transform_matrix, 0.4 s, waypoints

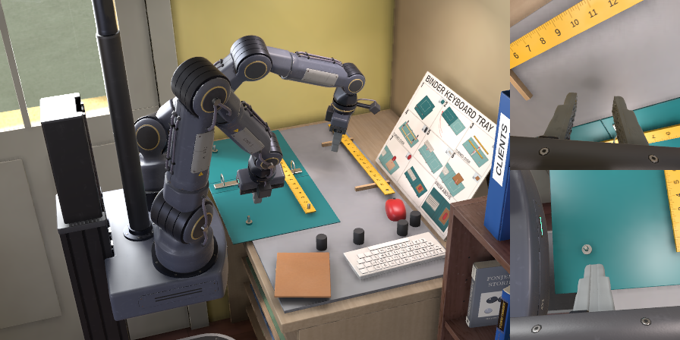R 274 -37 120, -1 47 -88, 100 0 -1, 0. L 582 207 97, -10 18 -98, -52 -85 -10, 39. Base. Camera -74 -1531 1111, 19 84 -51, 96 -26 -6
right matrix: 0.000 1.000 -0.007 0.274 0.880 0.003 0.474 -0.037 0.474 -0.007 -0.880 0.120; gripper: 0.000
left matrix: 0.849 -0.517 -0.105 0.582 -0.495 -0.849 0.182 0.207 -0.183 -0.103 -0.978 0.097; gripper: 0.039
base: 0.000 0.000 0.000

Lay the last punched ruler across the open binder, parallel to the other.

right matrix: 0.000 1.000 -0.007 0.274 0.880 0.004 0.474 -0.037 0.474 -0.007 -0.880 0.120
left matrix: 0.550 -0.833 -0.067 0.617 -0.805 -0.549 0.224 0.191 -0.224 -0.069 -0.972 0.092
